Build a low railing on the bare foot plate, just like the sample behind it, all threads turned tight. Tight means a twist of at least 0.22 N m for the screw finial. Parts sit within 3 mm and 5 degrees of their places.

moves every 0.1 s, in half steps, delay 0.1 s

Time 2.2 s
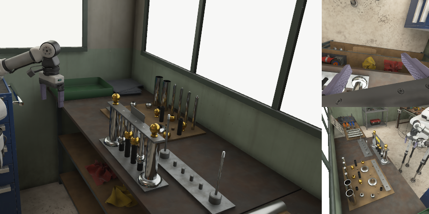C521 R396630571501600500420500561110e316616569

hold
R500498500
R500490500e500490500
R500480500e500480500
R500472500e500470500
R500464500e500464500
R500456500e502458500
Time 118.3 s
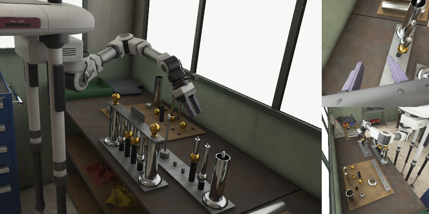C521 R551623557554579471452500412052e462573646

R499504616504478509500
R497504613504480511500
R497504615504480511500
R497504615504478511500
R497504615504478511500
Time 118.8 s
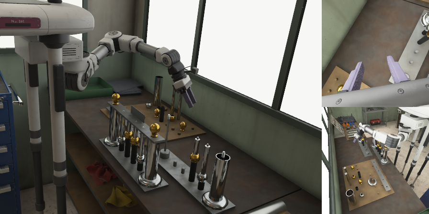C521 R550624588552584484470500405052e447573654

R495502615502478511500
R495502615502478511500
R496504613502478511500
R496504613502478513500
R495504615502478513500
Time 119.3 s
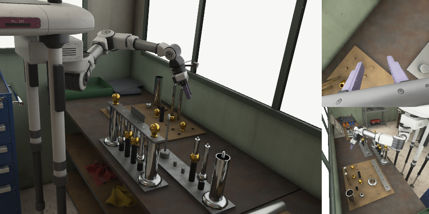C521 R549624619545589496490500401052e438573656

R496502613500478510500
R496502613500478510500
R496504613500478510500
R496504613500480510500
R496508611500480510500
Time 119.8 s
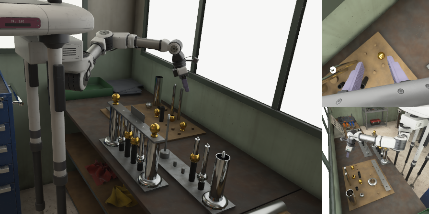C521 R548625649536593503510500400052e436574657

R497514607500480510500
R497518595498480510500
R495518580499484508500
R496512554499490504500
R500504524
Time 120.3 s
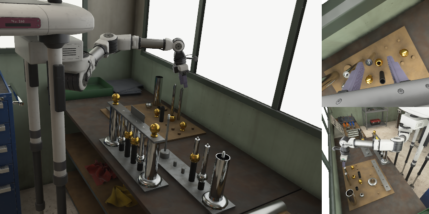C521 R547629676526596507527500404052e441577657

hold
R500498498502500500500
R500500500
R500514500500500500492
R500536500500500500500
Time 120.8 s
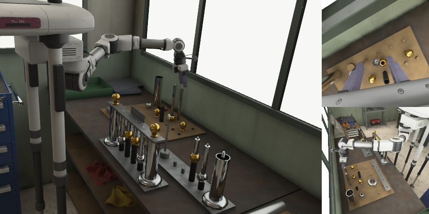C521 R546629679525596508529501404052e442578657

R500552498
R500554498
R500546500
R500536500
R500524500
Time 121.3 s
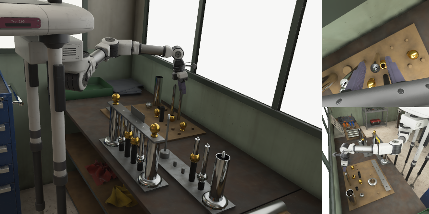C521 R547641679525596508529501404044e442583658

hold
hold
hold
R498500500500500500460
R500500500500500500460
R500500500500500500460
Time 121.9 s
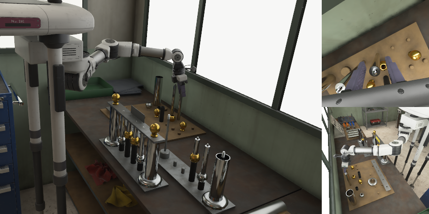C521 R546644679525596508529501404044e442584658

R500500500500500500464
hold
hold
R500486500
R500462500
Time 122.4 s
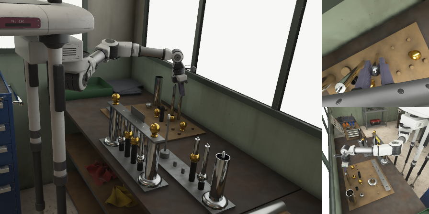C521 R546644679525596508529501404018e442584658

R500436488
R500418467500498500500
R501424441
R499448414500498500500
R501470396500496500500
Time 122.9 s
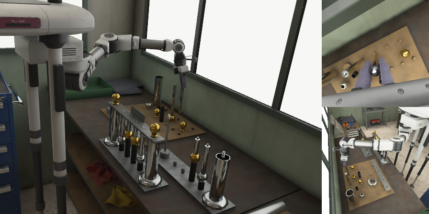C521 R546628672525596508530501404018e441576657

R500482390
R500486388e509496496
R500488388500498500500e515506497
R500496390498496500500
R502502391e530502491
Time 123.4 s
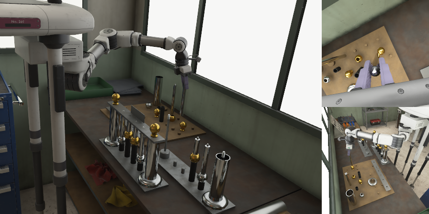C521 R546623644525596509532501405018e442571655

R500508388500498502500e538514493
R500512388500496502500e543510488
R500512390
R500510390500498500500
R500510388500498500500
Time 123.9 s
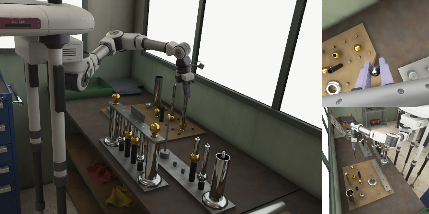C521 R547625614525596509535500406018e451571651

R500510388500496500500e560506470
R500510390e566524471
R500510388498498500500e566516463
R502510391498498500500e564500453
R500510388500498500500e565494445
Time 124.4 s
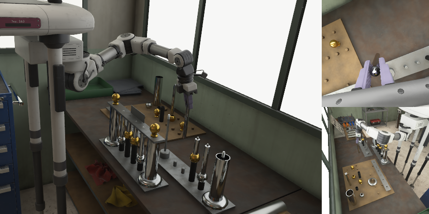C521 R547628584525596510537500407018e467573643

R500510388500498500500
R500512390500496500500
R499510392
R501508396
R501508407498498500500
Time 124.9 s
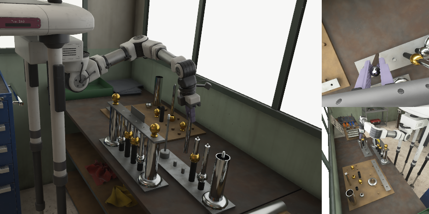C521 R546631555524596510540500408018e484571626

R499508427
R499504451
R500500480
hold
hold
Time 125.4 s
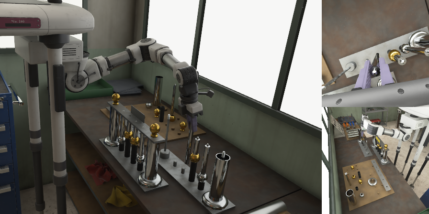C521 R546633538524597510541499409018e492571614

hold
R491504494
R483510491
R483518493
R491522496
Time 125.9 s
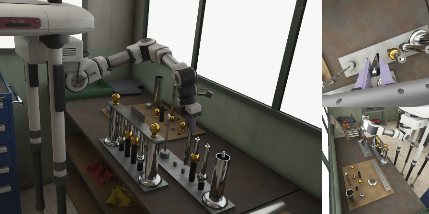C521 R545634537524597510541499409018e492572614

R496524497
R498526498
R498528500
R500530500
R500524500
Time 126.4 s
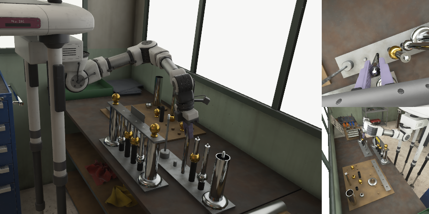C521 R543641536524597510541499409018e493574614

R500516500
hold
hold
R500504500502498500526
hold
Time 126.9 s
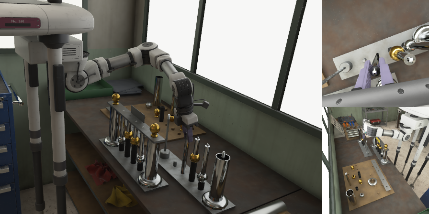C521 R543644537524597510540499409018e494576614

R500504500500500500500
hold
hold
hold
R500492500
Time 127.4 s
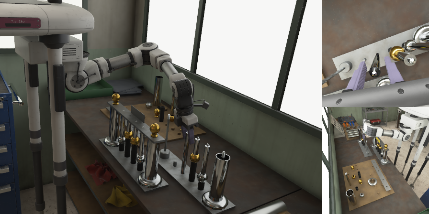C521 R543645536524597510541499409044e494576614

R500460500
R499424504500500498500
R496406520503504496500e480476521
R494412542503510492500e474496540
R491444572504514491500e457500565
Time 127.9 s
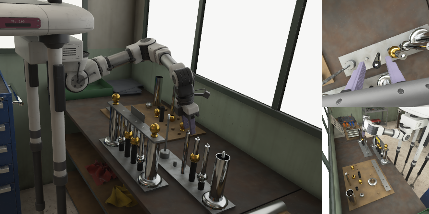C521 R543631538526596511540500408044e492571615

R487476593504514491500
R483504603504514489500
R483522603504514489500
R483530603504514489500
R483530603504514491500
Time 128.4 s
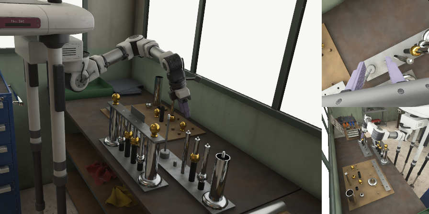C521 R540626561536593510528499404044e476573636

R483528603502514490500
R483528603502514488500
R484528601502514488500
R484528601502514490500
R484526601502514490500
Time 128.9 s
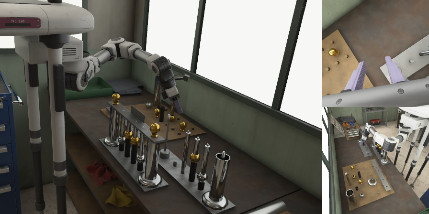C521 R535633589547588507515500401044e450581655

R483528603502514488500
R483528603500514488500
R484528601500514488500
R484528601500514488500
R484526601500514488500
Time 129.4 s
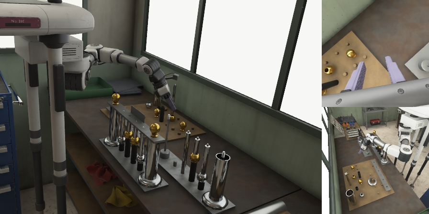C521 R531641616556583501502500400044e420594663

R482526600500514490500
R482526600500514490500
R484528601500514488500
R484528601500514488500
R482526598498514489500
